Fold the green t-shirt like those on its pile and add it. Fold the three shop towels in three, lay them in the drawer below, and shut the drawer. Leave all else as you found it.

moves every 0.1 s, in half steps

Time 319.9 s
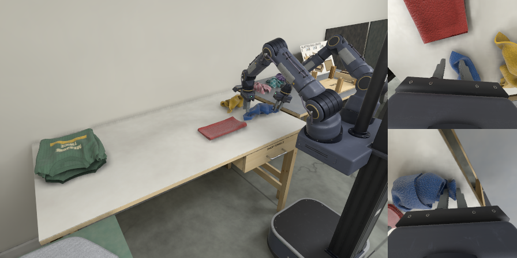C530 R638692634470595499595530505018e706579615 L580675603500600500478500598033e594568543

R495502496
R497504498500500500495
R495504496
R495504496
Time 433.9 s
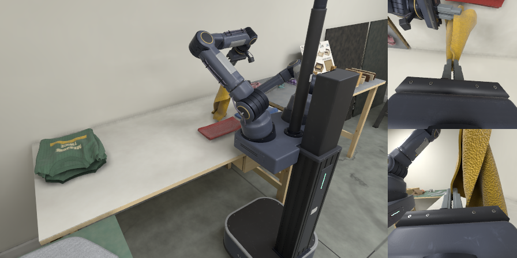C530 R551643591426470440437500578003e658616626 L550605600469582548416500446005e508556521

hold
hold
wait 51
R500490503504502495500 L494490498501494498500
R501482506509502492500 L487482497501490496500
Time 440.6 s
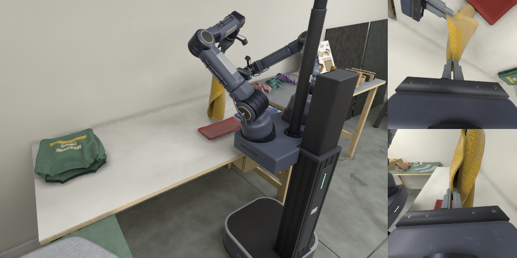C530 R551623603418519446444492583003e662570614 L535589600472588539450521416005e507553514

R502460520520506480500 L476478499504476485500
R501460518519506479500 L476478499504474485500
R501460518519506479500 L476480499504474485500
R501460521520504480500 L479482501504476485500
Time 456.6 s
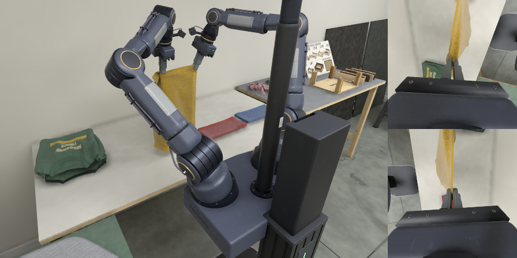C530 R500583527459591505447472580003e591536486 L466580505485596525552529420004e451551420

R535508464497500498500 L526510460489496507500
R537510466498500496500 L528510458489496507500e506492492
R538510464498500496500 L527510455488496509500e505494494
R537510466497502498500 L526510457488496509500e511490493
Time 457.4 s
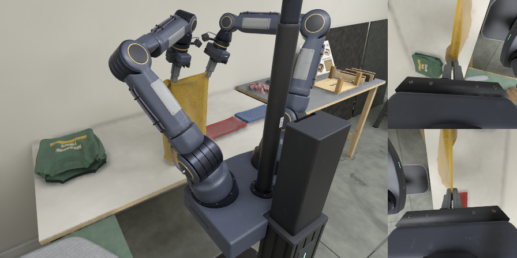C530 R514588512461592501447477581003e604534474 L479585489475596511553523419004e456545415

R530506475498500496500 L516508467489498507500
R526506480 L512506469491498508500
R524504486498502496500 L508506473492498507500e513490493
R519502492 L504504482
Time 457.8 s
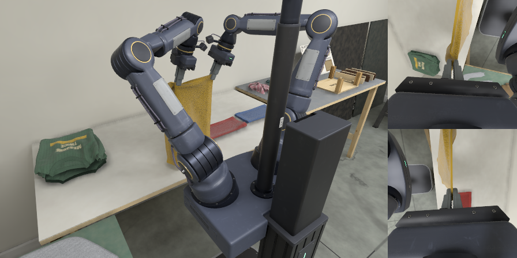C530 R518589507462593499446479582004e608534470 L482586484473596507553521418004e459543414

L497500490
L494500495498498503500
hold
hold
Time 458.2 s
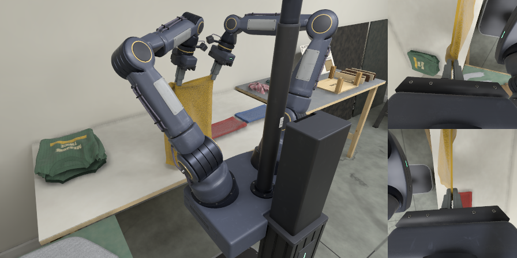C530 R518589507462593499446480582004e608534470 L482586484473596507554521418004e459542413

hold
hold
hold
hold
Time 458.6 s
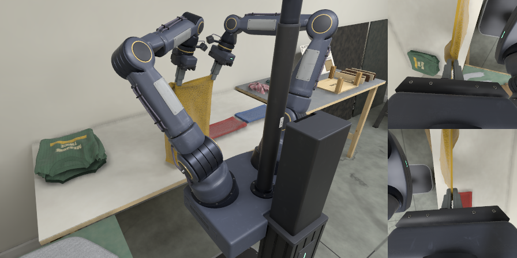C530 R518589507463593499446480582004e608534470 L482586484473596507554521418004e459542413

hold
hold
hold
hold
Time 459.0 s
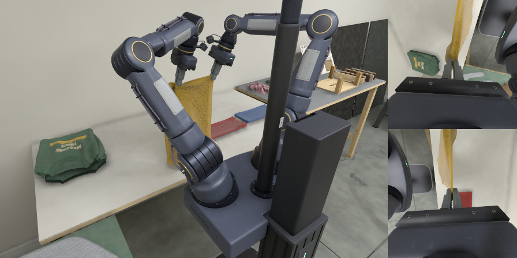C530 R518589507463593499446480582004e608534470 L482586484473596507554521418004e459542413

hold
hold
hold
hold
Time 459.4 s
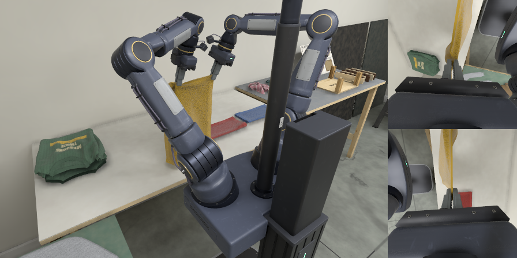C530 R518589507463593499446480582004e608534470 L482586484473596507554521418004e459542413

hold
hold
hold
hold
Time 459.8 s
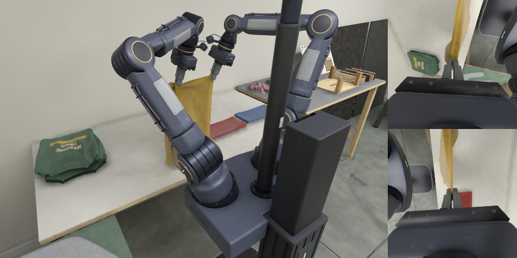C530 R518589507463593499446480582004e608534470 L482586484473596507554521418004e459542413

hold
hold
hold
hold
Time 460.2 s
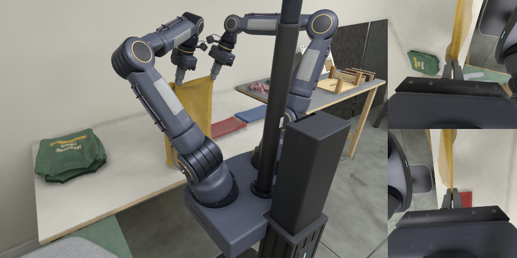C530 R518589507463593499446480582004e608534470 L482586484473596507554521418004e459542413

hold
hold
hold
hold
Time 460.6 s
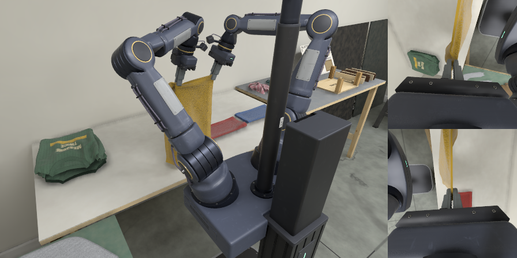C530 R518589507463593499446480582004e608534470 L482586484473596507554521418004e459542413

hold
hold
hold
hold
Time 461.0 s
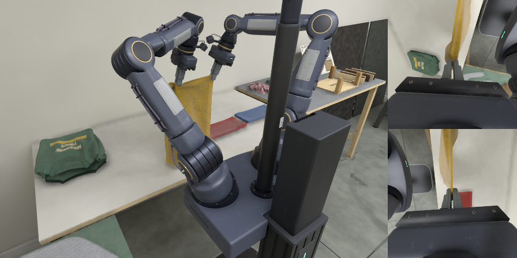C530 R518589507463593499446480582004e608534470 L482586484473596507554521418004e459542413

hold
hold
hold
hold
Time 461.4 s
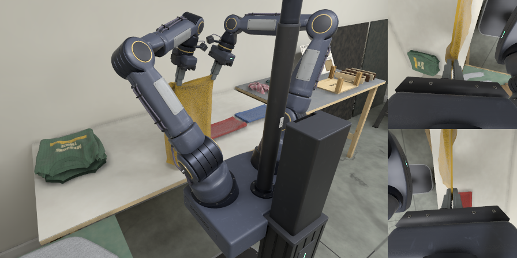C530 R518589507463593499446480582004e608534470 L482586484473596507554521418004e459542413

hold
hold
hold
hold
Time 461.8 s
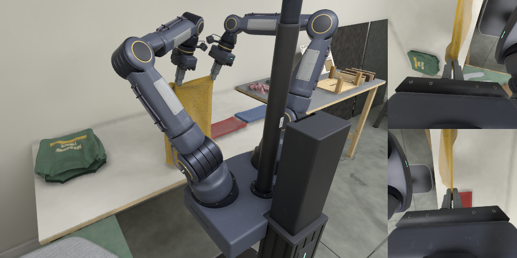C530 R518589507463593499446480582004e608534470 L482586484473596507554521418004e459542413

hold
hold
hold
hold
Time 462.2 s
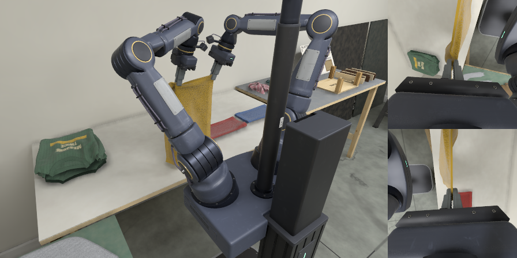C530 R518589507463593499446480582004e608534470 L482586484473596507554521418004e459542413

hold
hold
hold
hold
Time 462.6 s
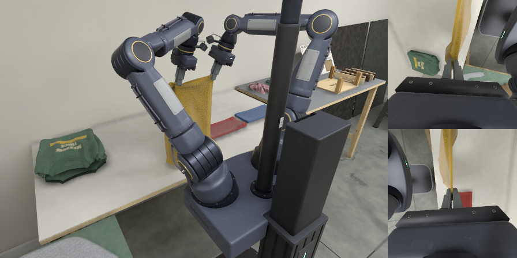C530 R518589507463593499446480582004e608534470 L482586484473596507554521418004e459542413

hold
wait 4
R505502504 L495502496
R501504506 L494504501
R498506509 L494508505496500502500
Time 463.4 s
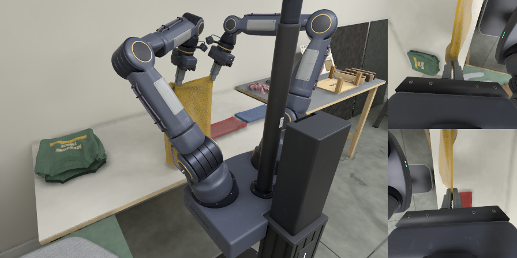C530 R517590508463593499446480582003e608534471 L482587485473596506554521418004e459543414

R497506510500500497500 L492510507
R496508512 L493510509496498502500
R495512513500500497500 L491510511
R492514517498500496500 L489514514496500499500
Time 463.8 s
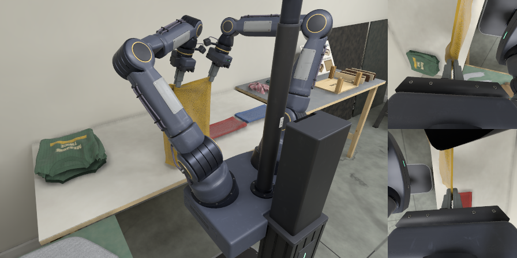C530 R515592510464593498446481582003e606534473 L481590488473596504554519418004e458544417

R488516521497500495500 L485518519494500498500
R486520527494500495500 L480522525492500497500
R484524533494500495500 L478522528492500497500
R482526536494500495500 L477526533492500497500e502512530
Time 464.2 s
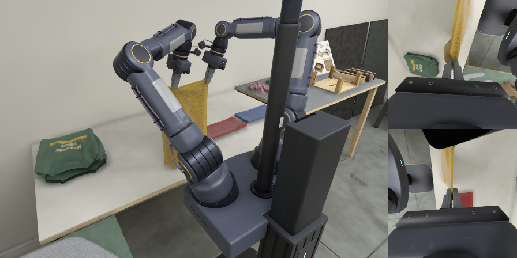C530 R511597516467594493445487583003e600535480 L477594494476597500555513417004e457547423

R478530538495502496500 L475530536494500498500
R477534543 L472532539
R476536544501500498500 L471536541
R474540546 L470542542
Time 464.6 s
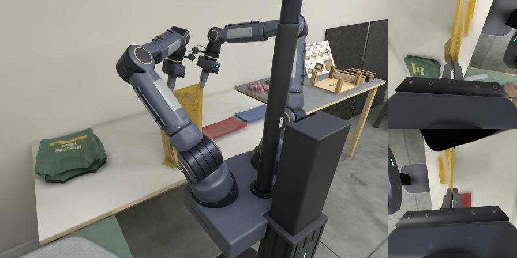C530 R506605525468594491445489583003e592538489 L471602503477597498555511417004e456551430

R473542547 L467544545
R472546552 L466548550
R471550553503500502500 L466550550502500501500
R469554552 L465554549
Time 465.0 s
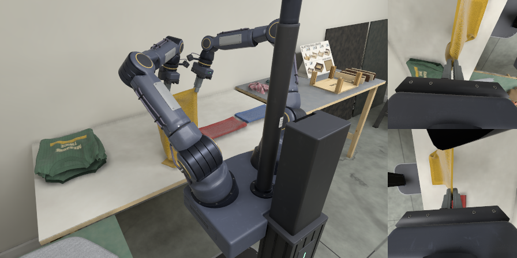C530 R499615536467594492445488583003e583543498 L464613514477597499555512417004e455557438

R469554552 L463554550502500504500
R470554555503502500500 L462556552e496546545
R471554553 L465556551e496550545
R471554551504500501500 L465556549502500501500e500548543
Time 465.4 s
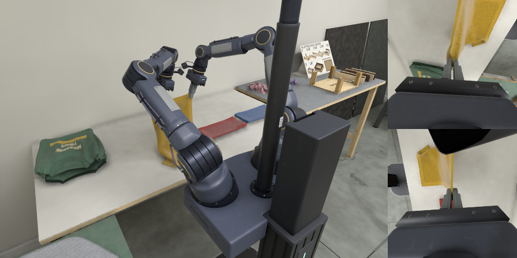C530 R491627547467594493446487583003e574551507 L456625525476597499555513417004e454566447

R472554549 L466554547503500502500e504546541
R475552549508500503500 L467552545506500505500
R475550549509500505500 L467550545508500506500
R474548546509500505500 L468548544508500506500
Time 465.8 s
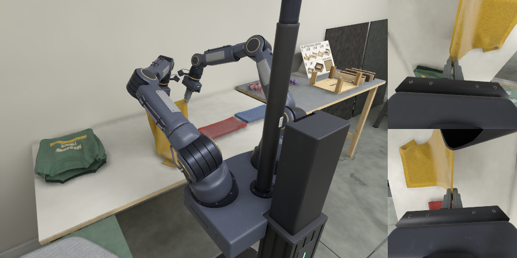C530 R485638557464593497446482582003e567560513 L450636535474596504554518418004e454575454

R474548546511502506500 L470548542508500509500
R477546546511502506500 L471548541508500509500
R480544542509500505500 L472544539509500507500
R479544540509500505500 L472544536508500506500
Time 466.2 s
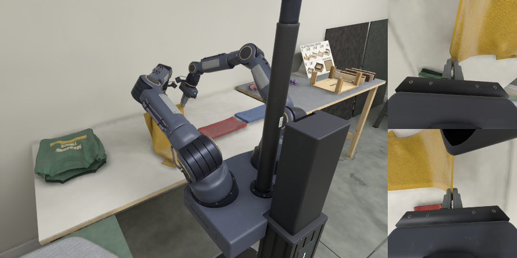C530 R479649566461592502447475581003e562569518 L444646544470595509553525419005e456582460

R479542537509500505500 L473542535508500506500
R482540536509500505500 L475540532508498506500
R484538533509502505500 L477538530508498506500
R485534532508502503500 L478536528508500506500
